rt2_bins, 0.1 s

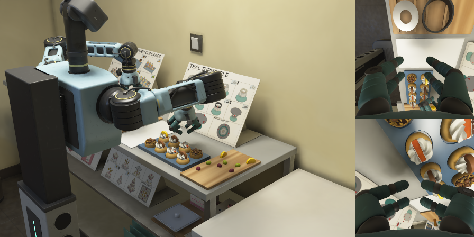R 507 21 67, 14 25 -96, -88 47 0, 19, tips 19 -17 109, 19 18 109, -19 17 109, -19 -17 109. L 413 254 165, 0 0 -100, 100 0 0, 43, tips 19 30 131, 19 -30 131, -19 -30 131, -19 29 131. Base. Camera -552 -1180 774, 60 70 -37, 76 -65 -1

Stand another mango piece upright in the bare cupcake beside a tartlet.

0 135 108 128 128 128 103 212 128 128 128 128 128 128 128 128 128 128 128 128 128 128 128 128 128 128 156 128 128 128 128 128 128 128 128 128 128 128 128 128 128 128
